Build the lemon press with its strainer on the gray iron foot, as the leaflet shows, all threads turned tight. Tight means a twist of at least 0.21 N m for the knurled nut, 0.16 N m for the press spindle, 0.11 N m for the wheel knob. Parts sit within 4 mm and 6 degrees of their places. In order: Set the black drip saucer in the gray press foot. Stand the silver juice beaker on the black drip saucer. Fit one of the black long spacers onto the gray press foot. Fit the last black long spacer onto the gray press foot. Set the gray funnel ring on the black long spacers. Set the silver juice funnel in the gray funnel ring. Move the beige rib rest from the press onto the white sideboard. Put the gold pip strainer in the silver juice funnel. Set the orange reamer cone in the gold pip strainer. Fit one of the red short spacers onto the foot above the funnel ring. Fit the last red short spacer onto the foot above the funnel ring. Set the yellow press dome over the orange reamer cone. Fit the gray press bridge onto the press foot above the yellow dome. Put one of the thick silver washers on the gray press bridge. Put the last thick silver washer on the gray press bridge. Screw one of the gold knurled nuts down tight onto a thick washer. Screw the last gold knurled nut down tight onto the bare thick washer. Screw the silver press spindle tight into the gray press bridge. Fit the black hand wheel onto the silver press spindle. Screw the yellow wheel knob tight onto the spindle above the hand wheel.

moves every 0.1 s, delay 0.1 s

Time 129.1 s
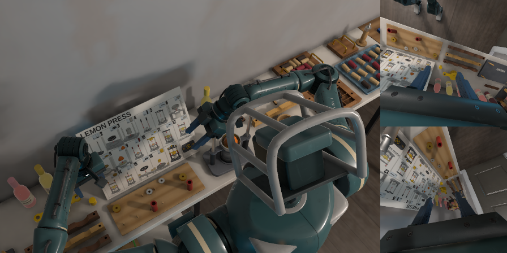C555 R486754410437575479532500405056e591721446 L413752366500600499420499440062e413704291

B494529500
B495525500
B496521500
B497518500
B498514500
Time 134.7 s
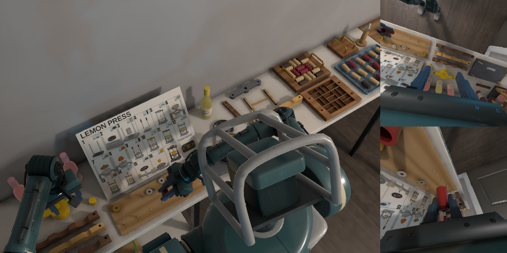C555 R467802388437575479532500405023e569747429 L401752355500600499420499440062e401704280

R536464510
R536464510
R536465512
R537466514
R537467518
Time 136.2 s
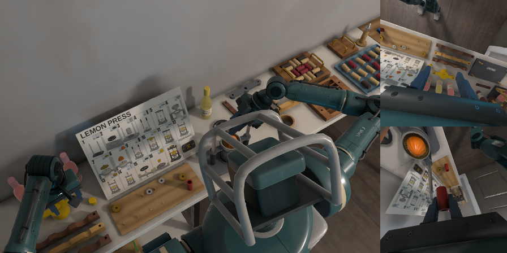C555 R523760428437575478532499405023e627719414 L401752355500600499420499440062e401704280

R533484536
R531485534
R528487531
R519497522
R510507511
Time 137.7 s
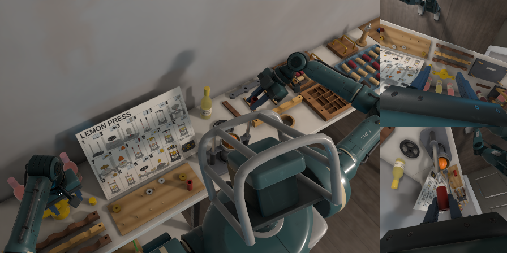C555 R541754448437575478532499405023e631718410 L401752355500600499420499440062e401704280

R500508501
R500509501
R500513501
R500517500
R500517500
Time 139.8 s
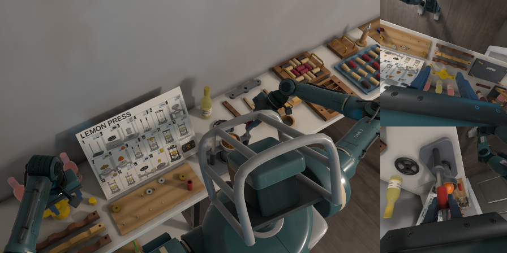C555 R541790448437575478532499405023e627725413 L401752355500600499420499440062e401704280

R500520500
R500514500
R500511500
hold
hold
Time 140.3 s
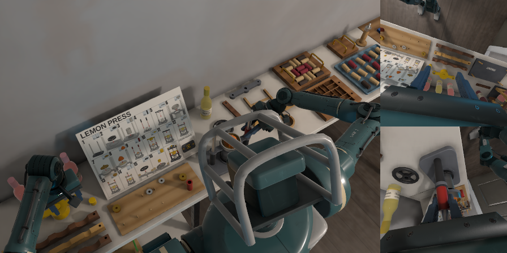C555 R541799448437575478532499405024e626728414 L401752355500600499420499440062e401704280

R500501500
hold
R500501500500500500517
hold
hold
R500499500
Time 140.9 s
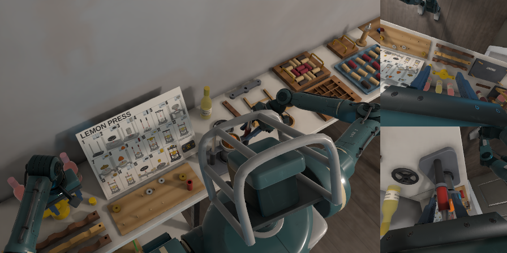C555 R541799448437575478532499405040e626728414 L401752355500600499420499440062e401704280

hold
hold
hold
R507495502
R515490505
R522484507
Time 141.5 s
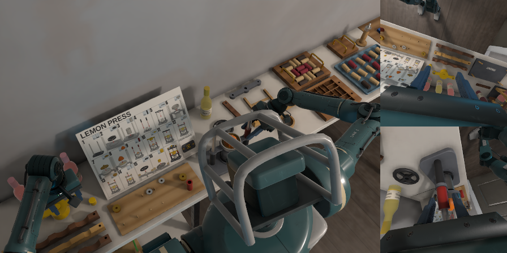C555 R544797449437575478532499405040e627727413 L401752355500600499420499440062e401704280

R526478508500501500516
R521469508500504500500
R514461506500507500500
R506453504499510500500
R502449502499512500500
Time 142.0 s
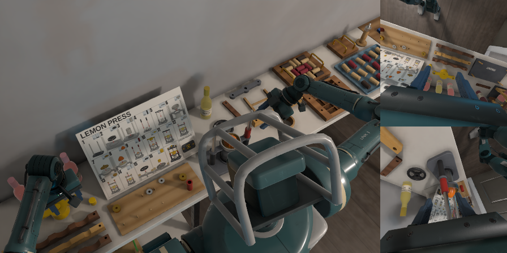C555 R553781453436575484524499403056e633721407 L401752355500600499420499440062e401704280

R498447501500514500500
R493448498500514500500
R484453492500515500500
R475460486500517500500
R466473480500517501500
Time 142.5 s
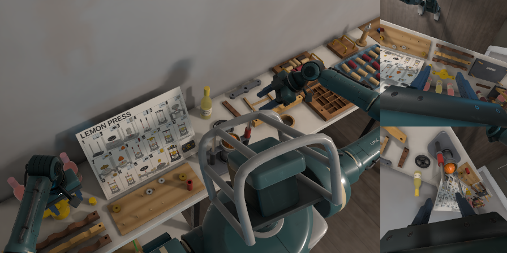C555 R546752450434575504493500400056e639714399 L401752355500600499420499440062e401704280

R460484476499516501500
R456493473499515501500
R455498472499514500500
R456500473499513500500e474509534 Le500501500
R456500473500513500500e463508540
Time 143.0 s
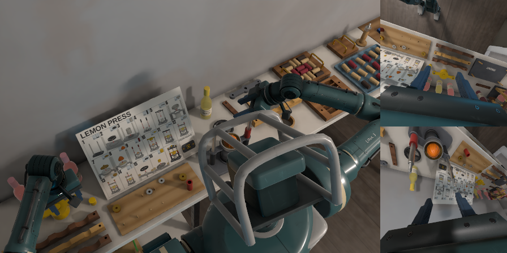C555 R526748437437575520469500405056e634717406 L401752355500600499420499440062e401704280

R456500472500513500500e452508544
R457500472500514501500
R457499473500514501500
R456501472499514501500
R458509472499514500500
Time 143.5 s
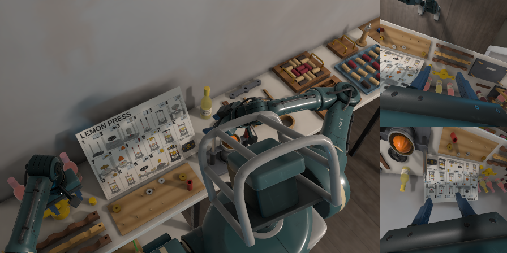C555 R503748422444575536447501415056e605721429 L401752355500600499420499440062e401705280

R461517474500516500500
R468529478500517501500
R476540483500517501500
R487548490500516500500
R495552496500514500500
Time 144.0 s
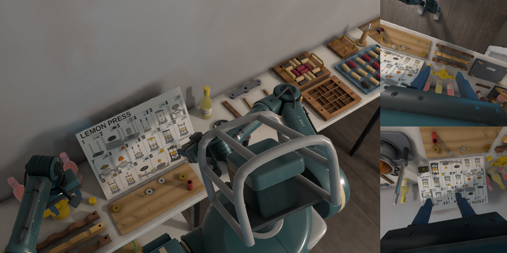C555 R485765410459575553422501438056e561732433 L401752355500600499420499440062e401705280

R500554500500513500500e489529490
R502553501500513500500e492527489
R502553500500513500500e493529488
R502554500500512500500e494531486
R502551501500512500500e495528486
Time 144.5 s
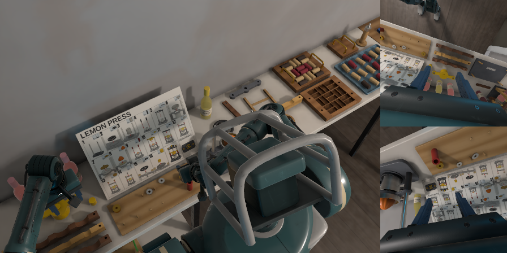C555 R486795410474574562409501459056e556749427 L401752355500600499420499440062e401705280

R502545500499511500500e495524486
R502534500499508500500e497518489
R501522500500505500500e498511493
R501511500
hold
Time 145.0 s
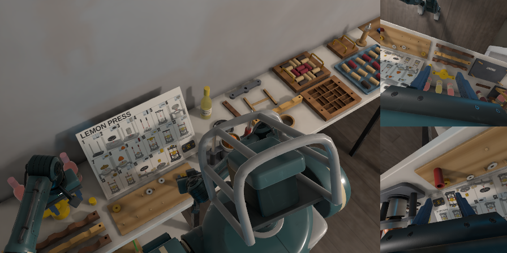C555 R487811410482574564404501472056e554757421 L401752355500600499420499440062e401705280

hold
hold
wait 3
R500505500500500500488
R501512500
R501516500
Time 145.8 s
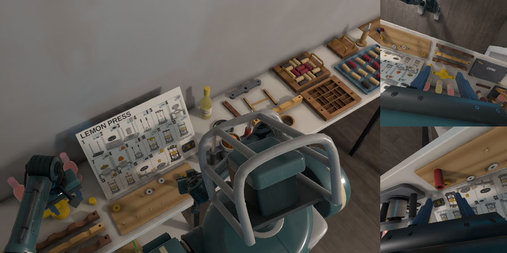C555 R487813410482574564404501472046e554758421 L401752355500600499420499440062e401705280

R500517500
R500517500
R500517500
R500515500
R500513500e499502498
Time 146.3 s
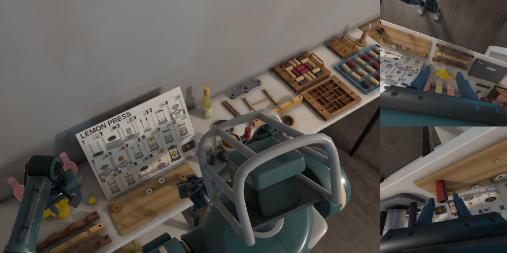C555 R487822410482574564404501472044e555762418 L401752355500600499420499440062e401705280

R500507499
R500502500
hold
R500500500500500500468
R500500500
